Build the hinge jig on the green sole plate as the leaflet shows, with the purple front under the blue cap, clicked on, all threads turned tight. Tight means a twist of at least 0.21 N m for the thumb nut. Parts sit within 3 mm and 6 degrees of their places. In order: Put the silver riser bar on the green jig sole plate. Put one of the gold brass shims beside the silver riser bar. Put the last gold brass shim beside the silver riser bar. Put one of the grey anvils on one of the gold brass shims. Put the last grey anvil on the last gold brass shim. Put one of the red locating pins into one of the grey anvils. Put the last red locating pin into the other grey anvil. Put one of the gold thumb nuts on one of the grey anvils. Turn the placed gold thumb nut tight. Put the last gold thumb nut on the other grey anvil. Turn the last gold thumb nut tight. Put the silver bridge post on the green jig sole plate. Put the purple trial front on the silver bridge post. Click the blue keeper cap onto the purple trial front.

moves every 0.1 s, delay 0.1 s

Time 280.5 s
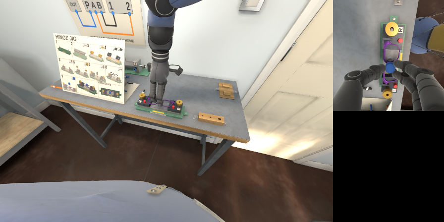C549 R493587349494600501473500404017t500481677i515522678m485520678e594462310

Ri500496499m500495499
hold
hold
Rt500512496i500492498m500491497
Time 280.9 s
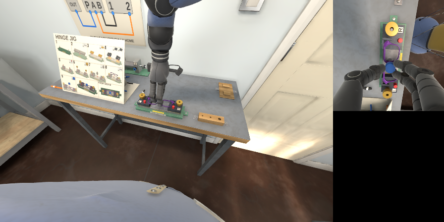C549 R493587349494600501473500404017t500481677i515522678m485521678e594462310

R498500499t500518493i500487496m500485495
R498502499t500521491i500484495m500483494
R498504499i500484494m500482493
R499505500
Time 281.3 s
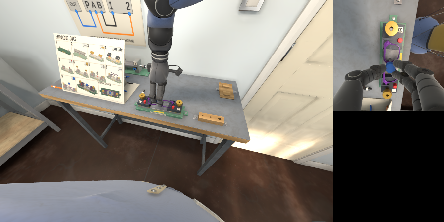C549 R493588349494600501473500404015t500483676i515521678m485520678e594462311

R499506500
Rm500484494
R498505499
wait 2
R498502499
R498500499
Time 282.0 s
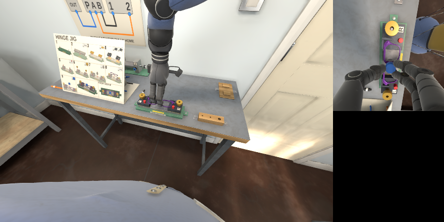C549 R493588349494600501473500404015t500483676i515521677m485519677e594463311

R498498499
R498496499
hold
R499497500
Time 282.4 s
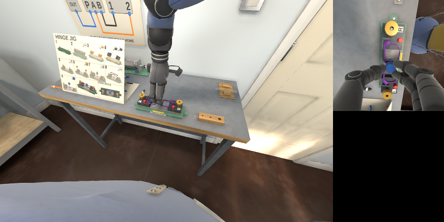C549 R492588349494600501473500404015t500483676i515521677m485519678e594462311

hold
hold
hold
R499501499
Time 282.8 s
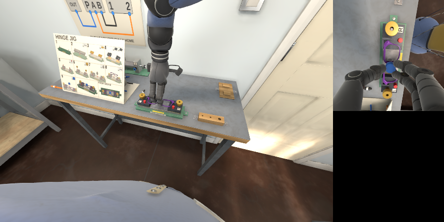C549 R493587349494600501473500404015t500483676i515521677m485519678e594462311

R499502499
hold
R498500500
hold
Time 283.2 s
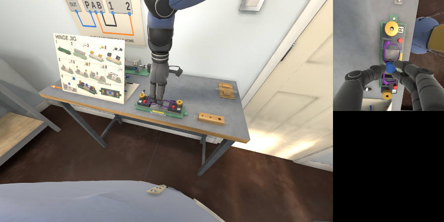C549 R493588349494600501473500404015t500483676i515521677m485519678e594462311

hold
Rt500515494i500488497m500487496
Rt500505498i500496499m500496499
Rt500499500i500501500m500501500
Rt500498500i500502500m500502500
Rt500497500i500503500m500503500
Rt500496500i500504500m500504500
Rt500491500i500506500m500506500
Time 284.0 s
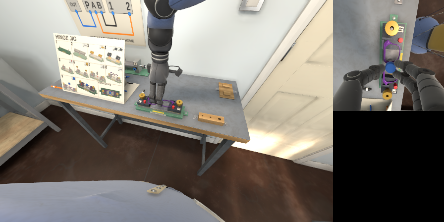C549 R492588349494600501473500404021t500480677i515525678m485522678e594462311

R499499499t500493500i500506500m500504500
Ri500503500
Ri500498500
R499498500
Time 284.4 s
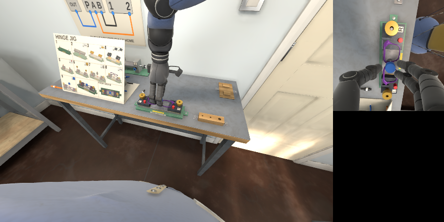C549 R493588349494600501473500404033t500472677i515530678m485527678e594462311

R499490500e499493494
R498481499500500499500
R498472498500500498500
R498468499500500498500
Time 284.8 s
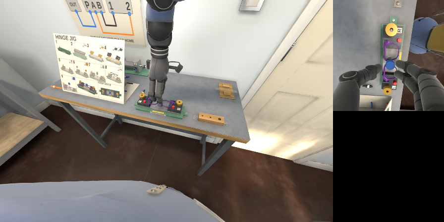C549 R492583349495600501473500404032t500472677i515527678m485527678e593459308

R499467500499500498500
R499467500499500497500
R498467500e490481483
R497468499500500498500
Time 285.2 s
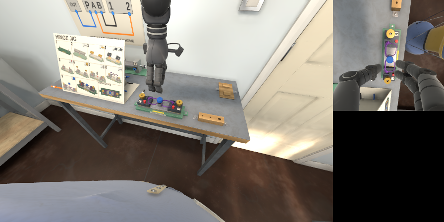C549 R493568349498600501473500404032t500472677i515527678m485527678e591452302

R498474499500500498500
R499481500499500498500
R499489500
hold
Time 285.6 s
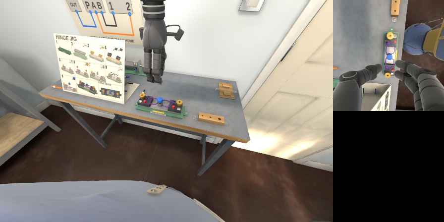C549 R493558349500600500473500404032t500472677i515527678m485527678e588446296

hold
hold
hold
hold
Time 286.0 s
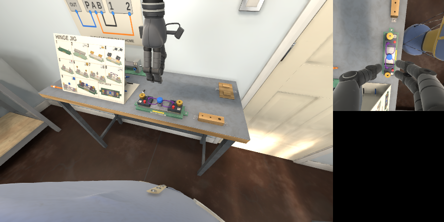C549 R492558349500600500473500404032t500472677i515527678m485527678e588445296

hold
hold
hold
hold
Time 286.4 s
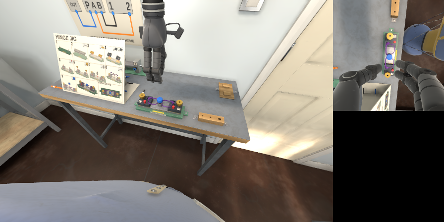C549 R492558349500600500473500404032t500472677i515527678m485527678e587445296

done
